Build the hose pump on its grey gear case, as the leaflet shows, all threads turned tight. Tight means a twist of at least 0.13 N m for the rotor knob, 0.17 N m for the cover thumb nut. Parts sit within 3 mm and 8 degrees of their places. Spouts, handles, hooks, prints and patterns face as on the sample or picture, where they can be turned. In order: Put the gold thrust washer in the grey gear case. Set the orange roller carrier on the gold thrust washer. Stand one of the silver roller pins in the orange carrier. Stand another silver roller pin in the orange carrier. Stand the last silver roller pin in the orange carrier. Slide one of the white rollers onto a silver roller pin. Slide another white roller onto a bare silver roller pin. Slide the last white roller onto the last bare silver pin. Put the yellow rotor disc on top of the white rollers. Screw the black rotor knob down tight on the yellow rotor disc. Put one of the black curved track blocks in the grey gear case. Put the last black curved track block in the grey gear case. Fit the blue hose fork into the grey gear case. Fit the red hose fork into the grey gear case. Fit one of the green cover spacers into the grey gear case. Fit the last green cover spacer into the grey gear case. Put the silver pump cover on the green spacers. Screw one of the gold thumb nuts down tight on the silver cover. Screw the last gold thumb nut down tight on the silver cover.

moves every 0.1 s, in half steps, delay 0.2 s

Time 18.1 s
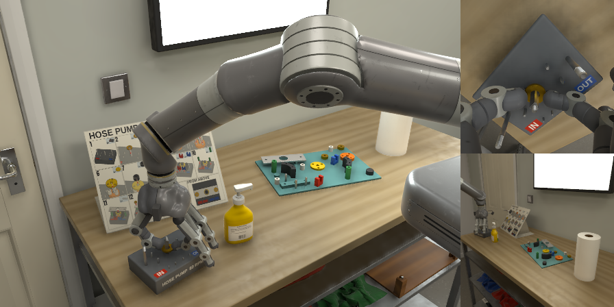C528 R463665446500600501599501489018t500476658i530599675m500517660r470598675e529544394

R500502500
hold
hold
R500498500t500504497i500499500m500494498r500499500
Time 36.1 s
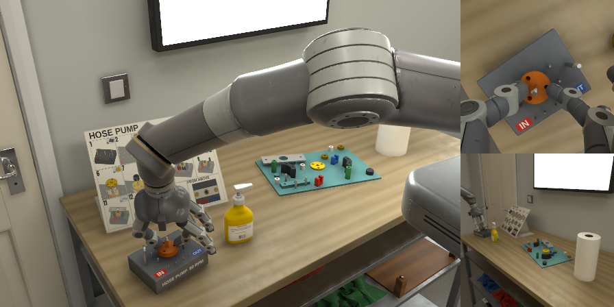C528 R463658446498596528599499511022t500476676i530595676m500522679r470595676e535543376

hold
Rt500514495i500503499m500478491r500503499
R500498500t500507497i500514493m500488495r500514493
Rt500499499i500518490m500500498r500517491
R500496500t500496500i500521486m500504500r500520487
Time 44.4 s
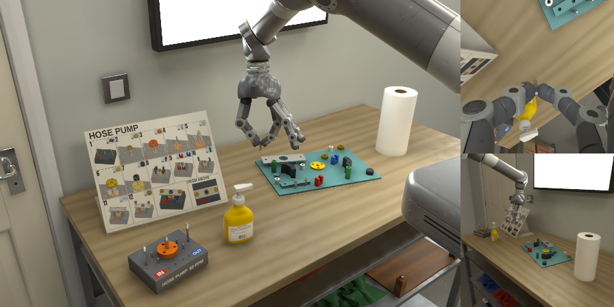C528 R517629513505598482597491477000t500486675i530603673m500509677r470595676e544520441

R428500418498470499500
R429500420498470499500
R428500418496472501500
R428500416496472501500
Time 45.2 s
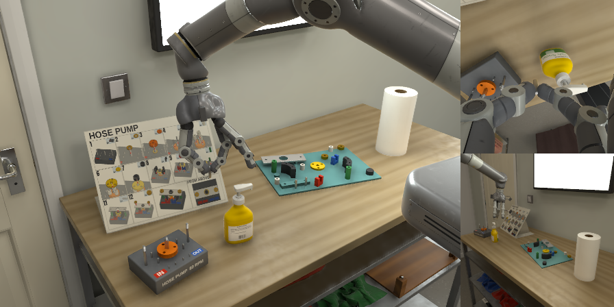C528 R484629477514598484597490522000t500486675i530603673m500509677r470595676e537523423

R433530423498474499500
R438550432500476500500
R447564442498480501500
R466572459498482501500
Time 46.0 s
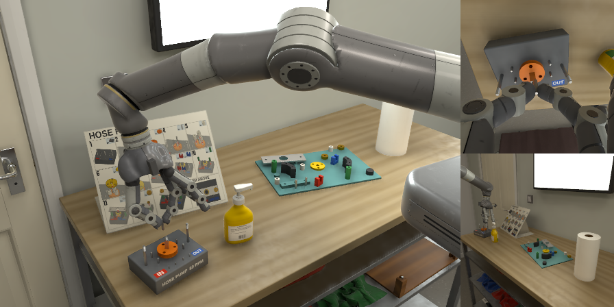C528 R459648450521597488583489554000t500486675i530603673m500509677r470595676e527546416

hold
hold
hold
R501500502
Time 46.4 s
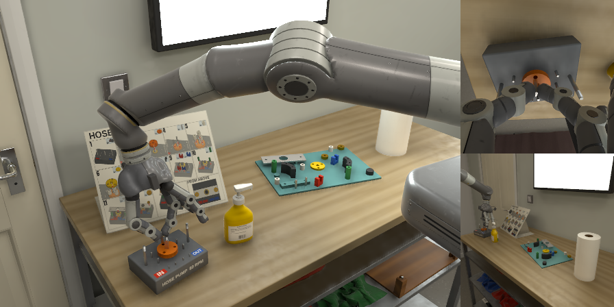C528 R459654450520597488581490557000t500486675i530603673m500509677r470595676e526549417

R501502502
R501506504
R501508502
R501510502
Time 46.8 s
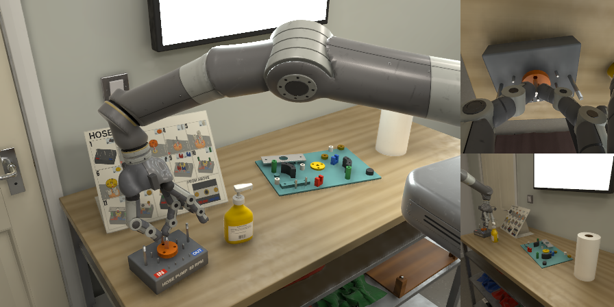C528 R459654450520597488581490557000t500486675i530603673m500509677r470595676e526549417

R502510499
R502512499
R500512500
R500514500
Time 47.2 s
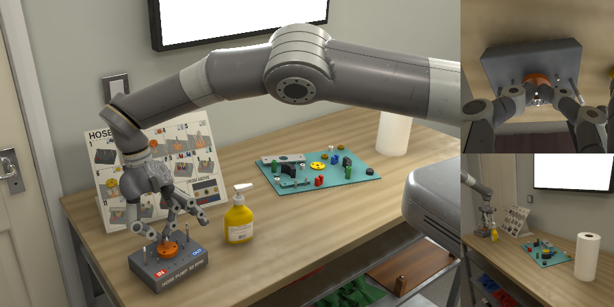C528 R459656450520597488581490557000t500486675i530603673m500509677r470595676e526551417

R502516499
R502516499
hold
hold
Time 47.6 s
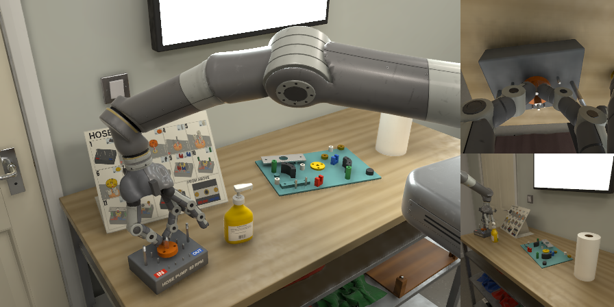C528 R459658450520597489581490557000t500486674i530603673m500509677r470595676e526552418

R500504500t500513495i500503498m500480491
R502500499t500504499i500501499m500494498
R502500499t500499500i500501500m500501500
R500500500t500498500m500502500
Rt500497499m500502499
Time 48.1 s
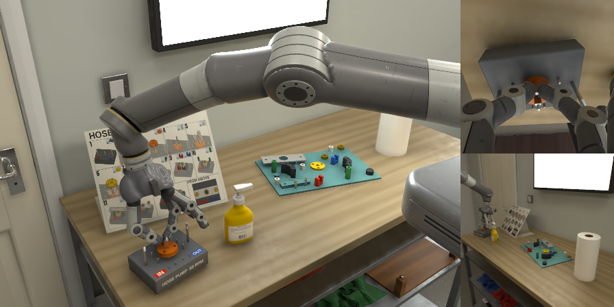C528 R459658450520597488581490557001t500486675i530602674m500510677r470595676e526552417

R500496500t500496500i500503498m500504500r500502499
R502474499t500494500i500512492m500507500r500514493
R502446501t500496501i500513491r500517491
R508420508502496501500i500511492r500520488
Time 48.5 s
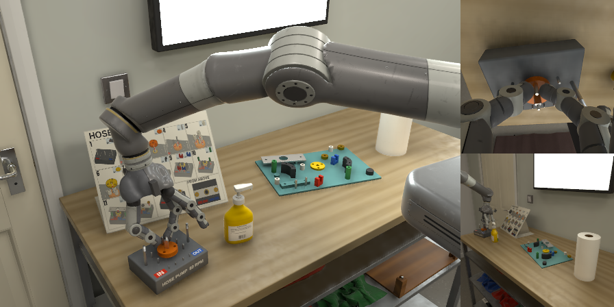C528 R459658450520597488581490557007t500483675i530603673m500513677r470595676e526552417

R519408516503492503500i500509493r500517488
R535410530503490503500i500509492r500512491
R554420546505488503500e529422486
R568442560505488503500i500504496r500503497
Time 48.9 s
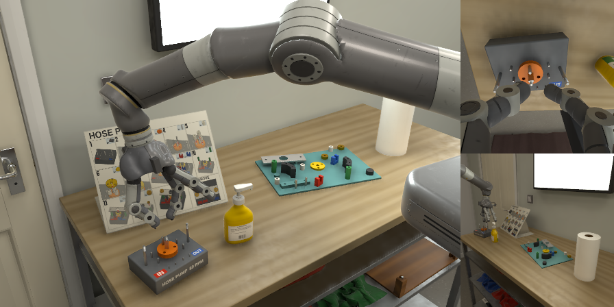C528 R461642452519598490580491560017t500479675i530617663m500519678r470617663e529539415

R576462566505488503500
R580478572505488503500
R582488573505486503500r500501499
R582496573505486505500
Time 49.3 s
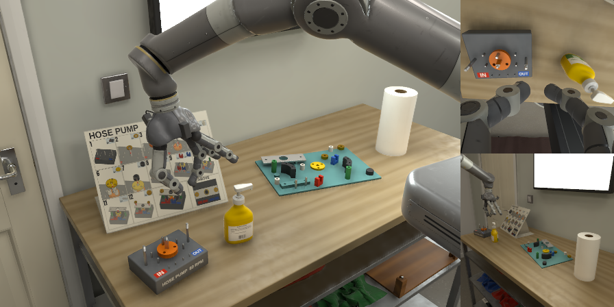C528 R475629464516599495574491566017t500479675i530620661m500519678r470624658e537522414

R582498573505486505500
R582500573505486505500
R582500573507486504500
R582500573505486505500
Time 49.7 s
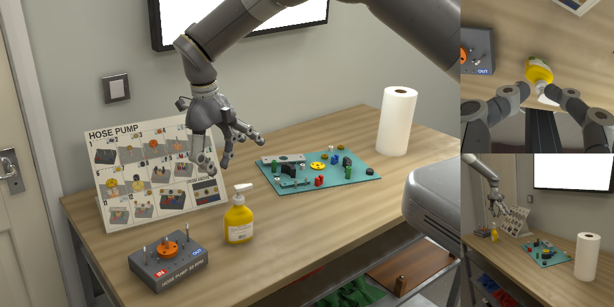C528 R493627480512599500567491574017t500479675i530620661m500519678r470624657e545511418

R584498573505486505500
R584498573506484507500
R582500573506484507500
R582500573504486507500
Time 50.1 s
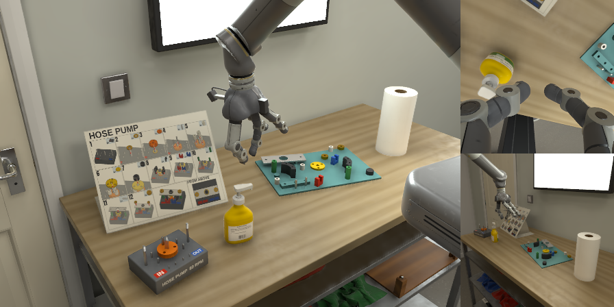C528 R512628496508600506559491580017t500479675i530620661m500519678r470624657e553503425

R582502573503488505500
R582508573503488505500
R581516571504486507500e532494556
R577532568504486507500
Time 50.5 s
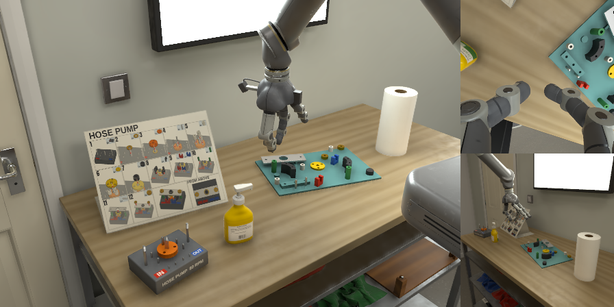C528 R530628512502600509550491586017t500479675i530620661m500519678r470624657e562498435

R571552562503488505500
R557572551503490505500
R544584540502490508500
R528584526502490506500
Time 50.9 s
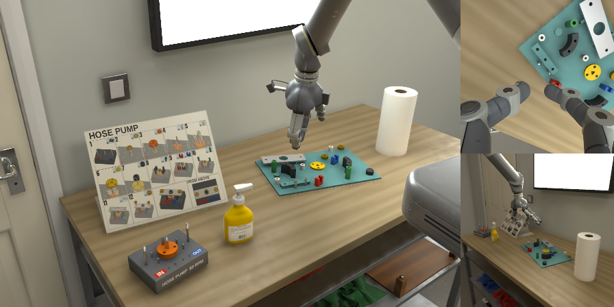C528 R547635526496599511541491591017t500479675i530620661m500519678r470624657e568498449

R516578514503492505500
R505564505503494503500i500505496
R502546499
R499524498501498502500
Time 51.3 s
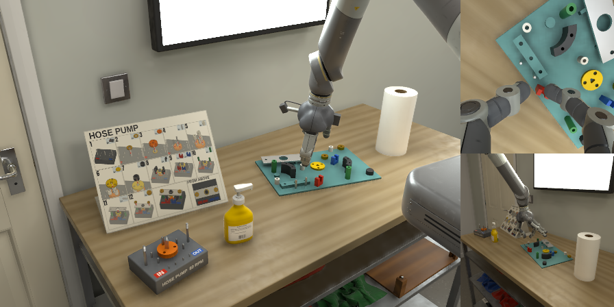C528 R554653533491599512534492594017t500479675i530620661m500519678r470624657e572506465

Ri500501499
hold
hold
hold
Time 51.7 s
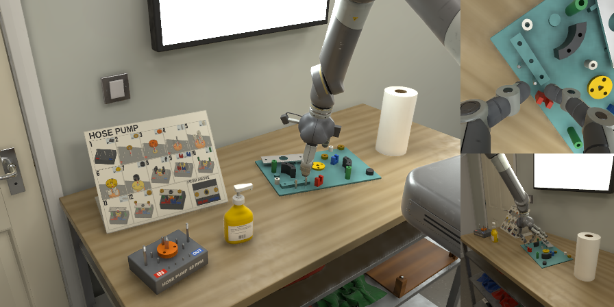C528 R554660533490599512532492594017t500479675i530625657m500519678r470624657e573510470

hold
R500500500
R500502500
hold
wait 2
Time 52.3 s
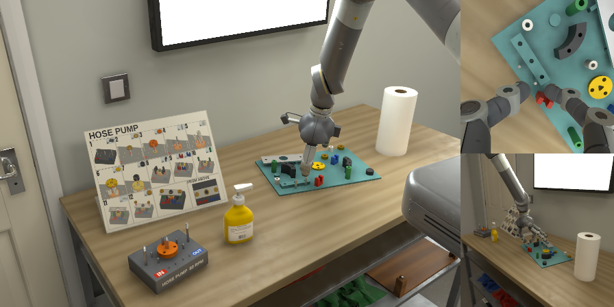C528 R554660533490599512532491594017t500479675i530624657m500519678r470624657e573510470

R500512500
R500524500
R502530501
R500528500
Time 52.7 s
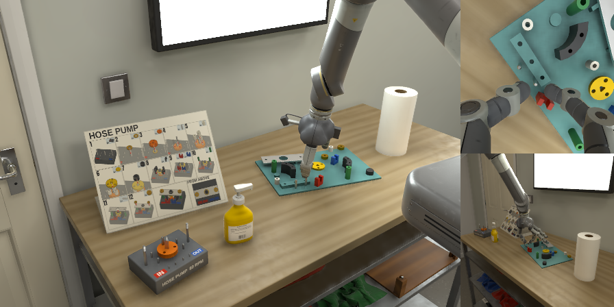C528 R554662533490599512532492594017t500479675i530624657m500519678r470624657e573510470

R499524498
R500518500
R500510500
hold
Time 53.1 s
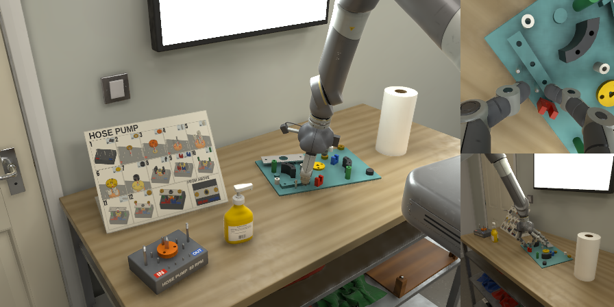C528 R554667533490599512532492594017t500479675i530624657m500519678r470624657e573514474

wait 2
Rt500503500m500497500
Rt500504500m500496500
hold
Rt500504500m500496500
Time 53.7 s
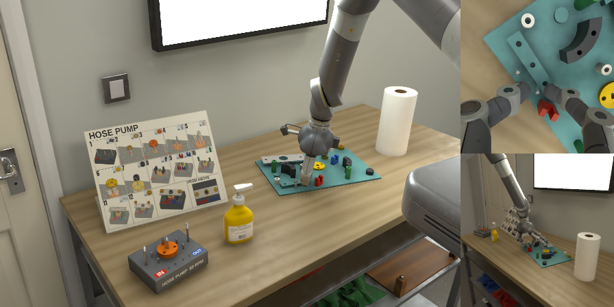C528 R554668533490599512532491594015t500480675i530624657m500518678r470624657e573515475

Rt500504500m500496500
Rt500504500m500496500
Rt500504500m500496500
Rt500499500m500499500
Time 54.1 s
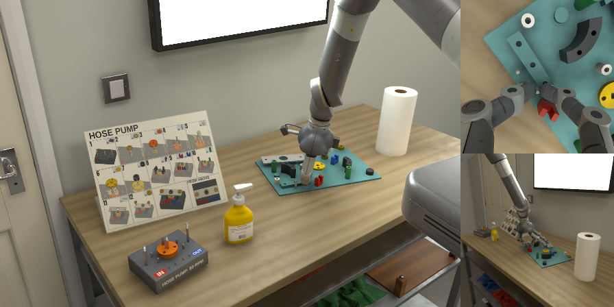C528 R554668533490599512532491594006t500485675i530624657m500513678r470624657e573515475

Rt500506497i500497502m500489495r500497503
Rt500514494i500494505m500478489r500494505
R500496500t500519490i500493506m500471484r500493506
R500480500i500492506m500473485r500492506
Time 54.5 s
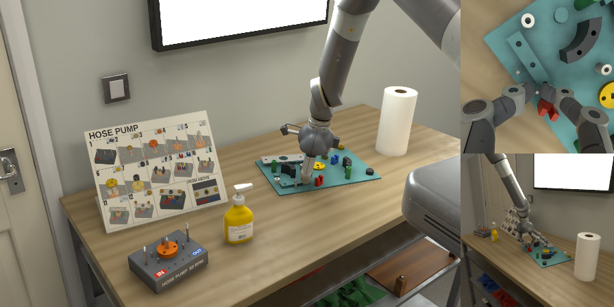C528 R554668533490599512532491594002t500486675i530622659m500511677r470623658e573515475

R500460500t500519491i500492506m500472485r500492506
R499440498500498500500t500518492i500492506r500492506
R497424497500496500500i500492505r500492505
R488412493501494502500i500492505r500492505
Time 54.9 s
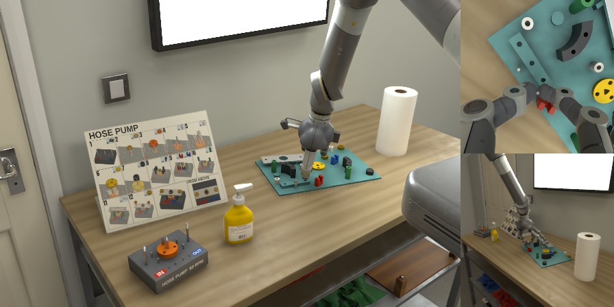C528 R554662533490599513532491594000t500487674i530613666m500511677r470613666e573512472

R477406485500492500500i500492505r500492505
R464410474500490500500i500492505r500492505
R447420467500488500500i500494503r500492504
R435438458500488500500
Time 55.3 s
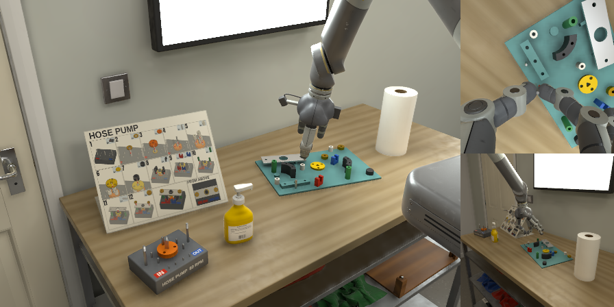C528 R551643530488598513527491596000t500487675i530604672m500511677r470604672e575501461

R424456450500488500500
R416474444500488500500i500497501r500497501
R414486442501488502500
R415496440499488502500
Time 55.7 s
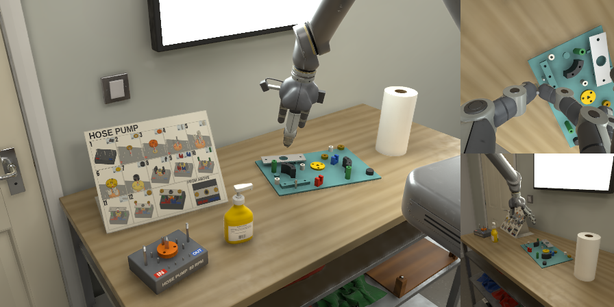C528 R535630520486598512519491598000t500487675i530598675m500511677r470597675e575494448

R417500438499488502500
R418500433501488502500
R422500432501486502500e473508462
R425500429501486502500
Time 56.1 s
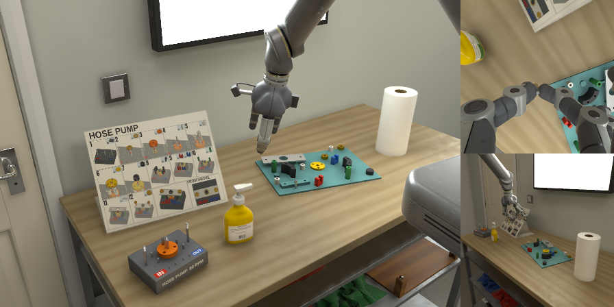C528 R516629507484598511510491599000t500487675i530596676m500511677r470595676e569494441

R428500426499488502500
R430500424499488502500
R433500421501486502500
R436500418501486502500
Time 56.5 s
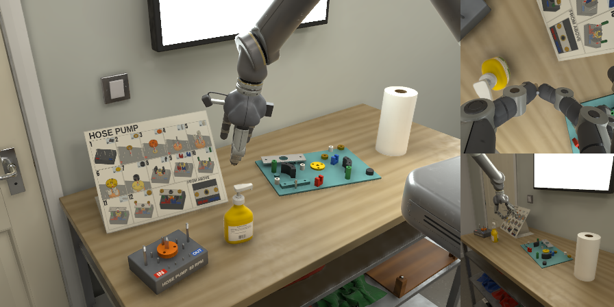C528 R499629492482598509500491600000t500487675i530596676m500511677r470595676e564496433

R440500415501488502500
R442504414499488502500
R443508414499488502500
R446518415501488502500
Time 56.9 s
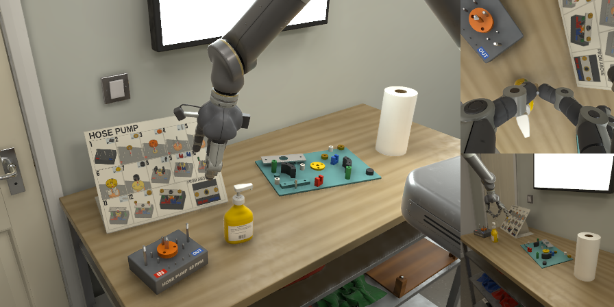C528 R485629473480598508490490599000t500487675i530596676m500511677r470595676e559497425

R449532419501490502500
R454550430499490502500
R462566442499490502500
R475572461501492502500
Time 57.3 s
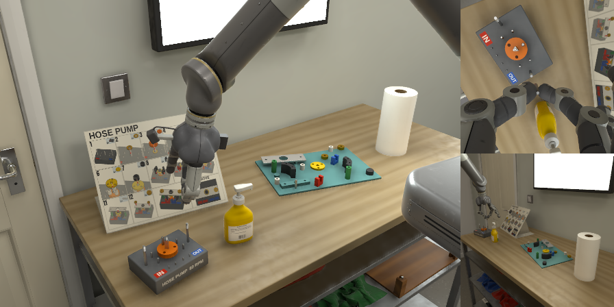C528 R472635455479598506482490598000t500487675i530596676m500511677r470595676e554501418

R487568476501494502500
R494554491501496502500
R498542499499496502500
R500524500
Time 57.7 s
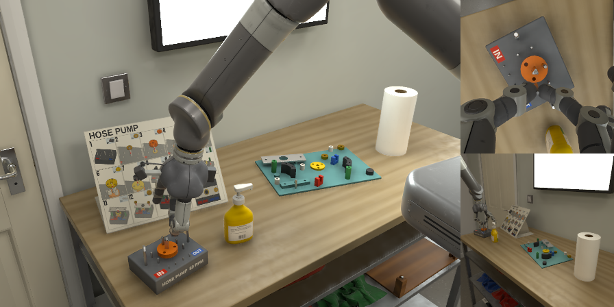C528 R467650447478597505476490597000t500487675i530596676m500511677r470595676e545510416

hold
hold
R502498501
hold
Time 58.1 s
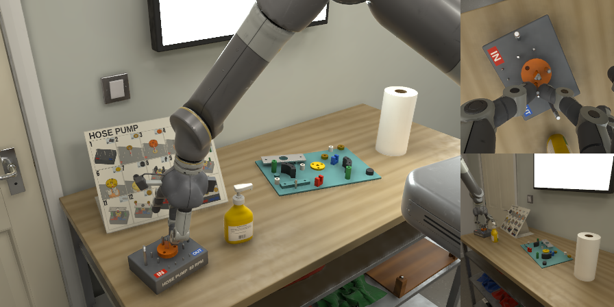C528 R467654447477597504475491596000t500487675i530596676m500511677r470595676e543513418

hold
R500500500
R501502502
R501506504
R501510502
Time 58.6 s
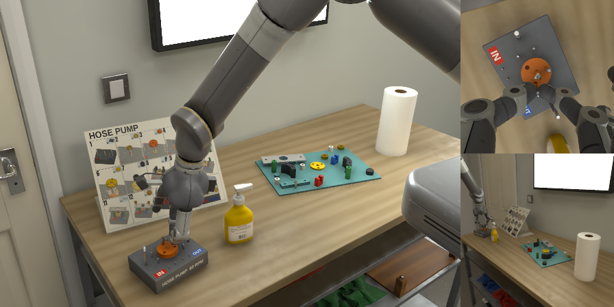C528 R467654447477597504475491596000t500487675i530596676m500511677r470595676e543513419

R500510500
R500510500
R502510499
R502512499
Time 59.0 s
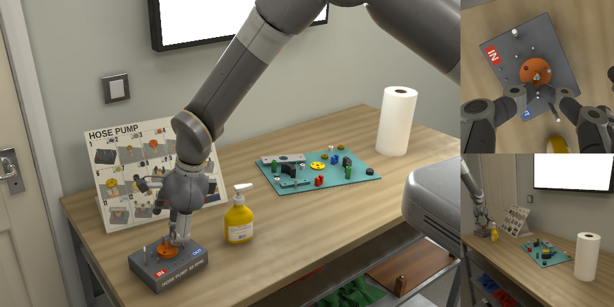C528 R467656448477597504475491596000t500487675i530596676m500511677r470595676e542514419

R500516500
R500518500
R502516499
hold
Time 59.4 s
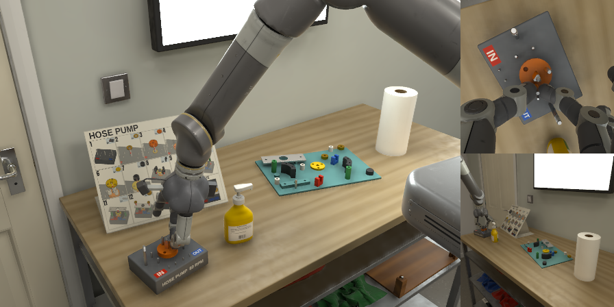C528 R467658448477597504475490596000t500488675i530596676m500511677r470595676e542515420

R500500500
hold
hold
hold
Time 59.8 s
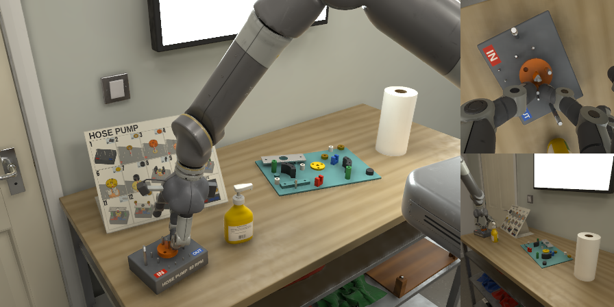C528 R467658448477597504475491596000t500487675i530596676m500511677r470595676e542515420

hold
hold
Rt500512495i500499500m500481491
R502500499t500503499i500499500m500495498
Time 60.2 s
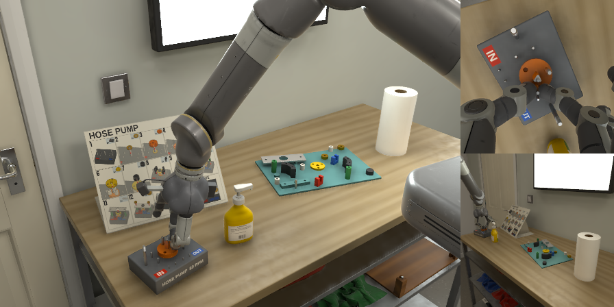C528 R467658448477597504475491596000t500487675i530596676m500511677r470595676e542515420

Rt500499500i500501500m500501500
Rt500498500i500501500m500502500
Rt500497500m500503500
R500496500t500495500i500503498m500504500r500504498
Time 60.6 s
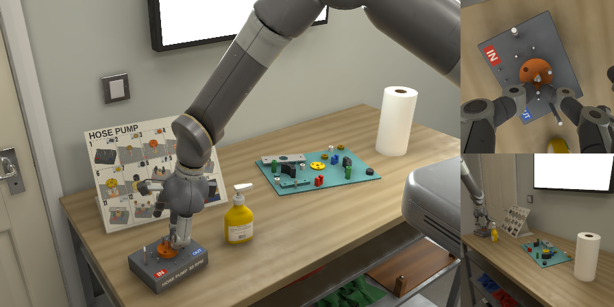C528 R467658448477597504475491596004t500486675i530596676m500513677r470595676e542515420

R500474500t500494500i500516491m500505500r500515492
R502448501500498500500i500517490r500517491
R508424508499492498500t500497501i500516490r500516490
R515410519501488496500i500514490m500501501r500514490
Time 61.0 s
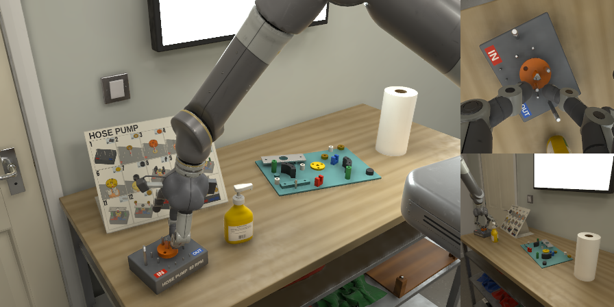C528 R467654448477597504475491596013t500481675i530605671m500517677r470604672e543514419

R531410537502484493500i500511492r500512491
R547420551502480491500i500507494r500509493
R560440567502478491500
R568460575502478493500i500502498
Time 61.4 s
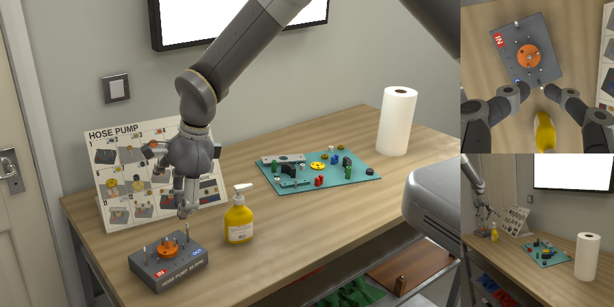C528 R472636453480598503465490593017t500479676i530623659m500519678r470621660e552503420

R573480580504478493500i500504496r500501499
R574490582504476491500
R574496582504476491500
R573500580504476493500i500505496
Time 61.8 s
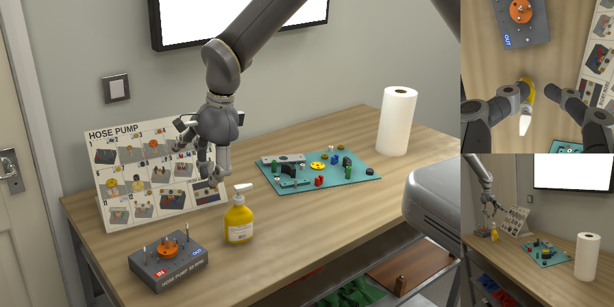C528 R488628469484599502449490585017t500479676i530622660m500519678r470624657e562496428

R575500579506476492500
R575498579506476492500i500503498
R573500580506476492500
R574500582507474494500
